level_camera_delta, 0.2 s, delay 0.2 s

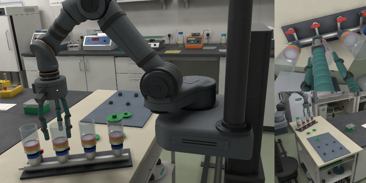R -301 413 848, -1 100 0, 80 0 60, 69. Base. Camera 564, -2 31 95, 100 6 0

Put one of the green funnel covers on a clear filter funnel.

R500469500 B500500500
